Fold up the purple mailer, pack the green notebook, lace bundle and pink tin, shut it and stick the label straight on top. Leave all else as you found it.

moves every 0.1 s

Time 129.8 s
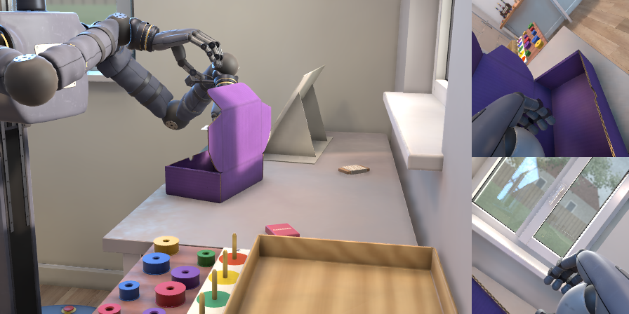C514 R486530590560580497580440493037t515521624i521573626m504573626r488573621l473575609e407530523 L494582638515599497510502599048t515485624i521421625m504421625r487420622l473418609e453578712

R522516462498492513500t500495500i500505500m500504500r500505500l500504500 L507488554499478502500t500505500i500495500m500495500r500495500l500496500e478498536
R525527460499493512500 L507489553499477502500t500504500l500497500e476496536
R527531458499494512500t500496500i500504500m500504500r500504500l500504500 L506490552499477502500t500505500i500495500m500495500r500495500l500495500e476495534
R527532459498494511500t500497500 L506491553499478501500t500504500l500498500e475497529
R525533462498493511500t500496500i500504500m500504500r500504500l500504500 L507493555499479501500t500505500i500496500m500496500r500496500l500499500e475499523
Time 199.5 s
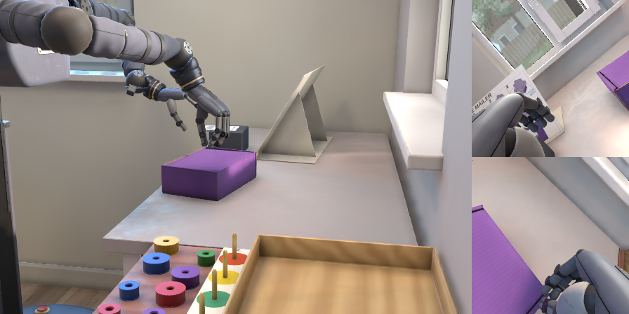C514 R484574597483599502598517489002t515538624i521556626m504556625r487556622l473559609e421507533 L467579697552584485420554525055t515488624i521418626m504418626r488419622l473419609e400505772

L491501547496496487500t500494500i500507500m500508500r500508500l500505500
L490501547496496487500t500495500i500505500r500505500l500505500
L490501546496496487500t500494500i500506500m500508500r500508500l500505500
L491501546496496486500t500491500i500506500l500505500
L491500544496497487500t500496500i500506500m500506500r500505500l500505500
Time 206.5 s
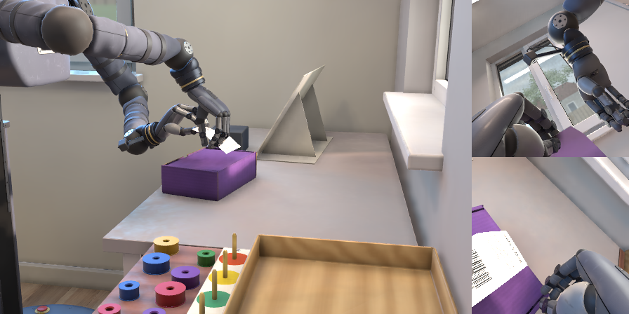C514 R485574597483599502598517489002t515538624i521556626m504556625r487556622l473559609e421507533 L478571626589521459481598508000t515458624i521447625m504445625r488451621l472450609e417565724

R502501506 L499505500499498500500
R506502518 L497514500497495501500
R509503526500499500500 L495518500496494504500
R511503527 L496516501498495507500
R510503527500499500500 L496512502501497509500
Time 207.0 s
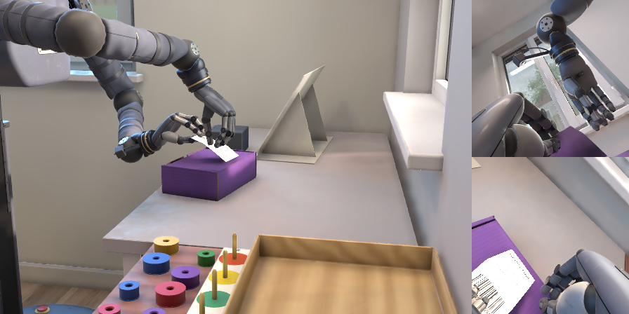C514 R488576606483598502598517490002t515538624i521556626m504556625r487556622l473559609e427509542 L476578626590524465475597503000t515458624i521447625m504445625r488451621l472450609e413569720

R510502527500498500500 L496509502504499511500
R510502527e512500525 L496507502505501513500
R510502527 L496506502505501513500
R508502521500499499500 L497505502503501510500e500497506
Le502497503
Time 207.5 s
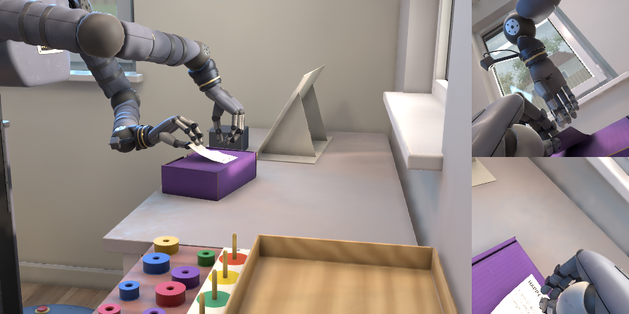C514 R493577619483598501598518492002t515538624i521556626m504556625r487556622l473559609e433510555 L474582627583545467456589510000t515458624i521447625m504445625r488451621l472450609e411569724

R500500501500500500500 L499500499501500501500
hold
R500500500
hold
R500506500
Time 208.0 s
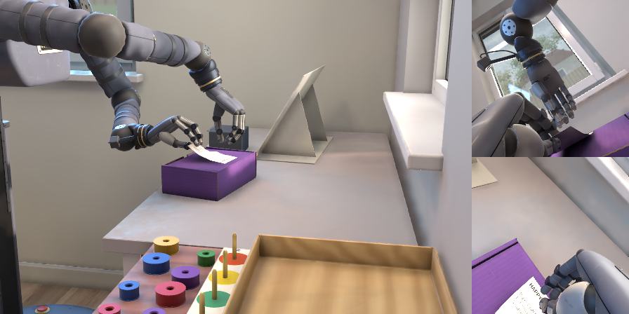C514 R494577621483598501598517492002t515538624i521556626m504556625r487556622l473559609e433511555 L474583627582547468454588511000t515458624i521447625m504445625r488451621l472450609e411568724

R499518500
R498523500 L500500500
R498520501
R499515501
R499512500
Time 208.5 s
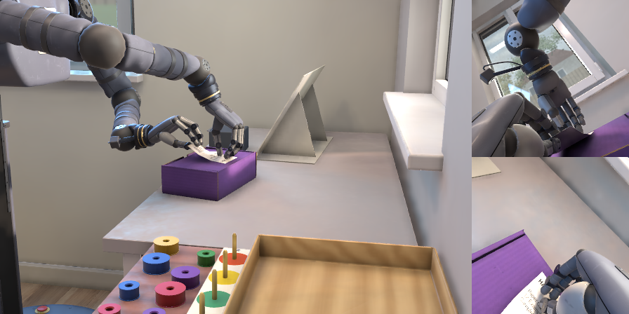C514 R493587621483598501598517493002t515538624i521556626m504556625r487556622l473559609e432516557 L474583627582547468454588511000t515458624i521447625m504445625r488451621l472450609e411568724

R500507500 L500500500
hold
R498506499i500503501m500501501
hold
Ri501504501
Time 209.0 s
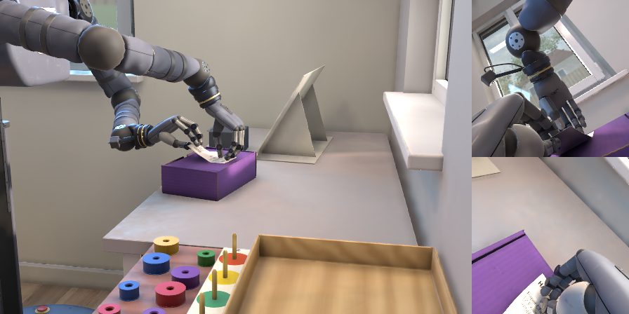C514 R493587621484599502598516493001t515538624i521553625m504555625r487556622l473559609e432517557 L474583627582547468454588511000t515458624i521447625m504445625r488451621l472450609e411568724

Ri501505501 L502499500502500506500t500496499i500503499
L505498499507500515500t501500500i500501500m500501500
Ri501506502m500502502 L507496498510501521500t500502500i500498500m500498500r500498500l500498500e512494502
L508496498511501523500t500503500i500497500m500497500r500497500l500497500e519492499
Ri500506502m500503502 L508497498512501524500t499500500i500499500m500499500r500499500l500499500e523491494
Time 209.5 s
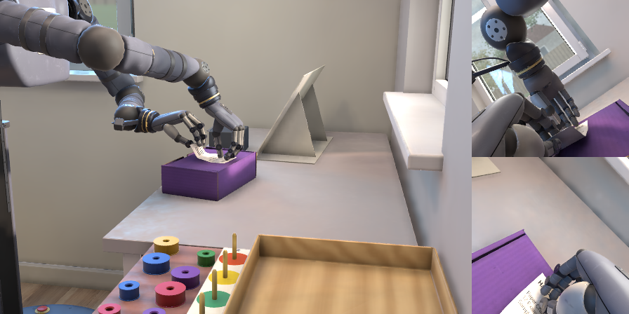C514 R493587621484599501598516493001t515538624i521554625m504555625r487556622l473559609e432517557 L476582626566571475432570521000t516460624i521446625m504444625r488449621l473448609e416566725

L507498497512501524500t499501500i500498500m500499500r500499500l500498500e525489489
L504499498509501519500t498509500i500492500m500492500r500489500l499490500e521490490
Ri500507502 L499500500505501511500t498512500m500493500l500486500
Rm500504502 L495501503501500503500t499511500r500491500l500489500
L493501504499500498500t499508500i500497500m500498500r500495501l501494500
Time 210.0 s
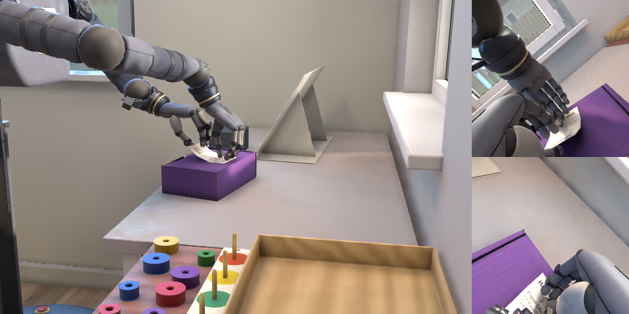C514 R493587621484599501598516493001t515538624i521554625m504555625r487556622l473559609e432517557 L475582627544589484417546530018t515470624i521437625m504436625r488438621l472435609e424563722

L493501504499500497500t500504500l500498500
Ri501508503m500504502 Lt500499500r499498500
hold
hold
hold
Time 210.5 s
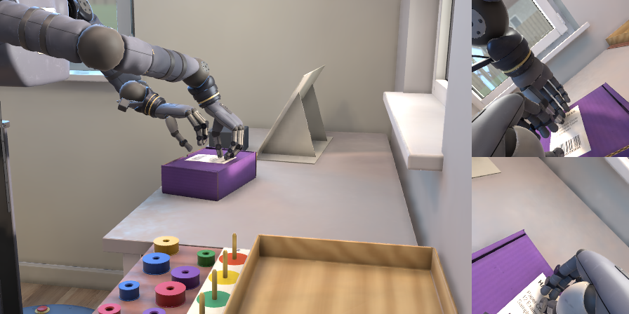C514 R493587621484599502598516493002t515538624i521555625m504556625r487556622l473559609e432517557 L474582628546587484418549530021t515472624i521436625m504435625r487435621l472433609e422563723

Lt500499500
Ri501509502 L502501499
hold
hold
hold
Ri501510503 L491503505499504499500
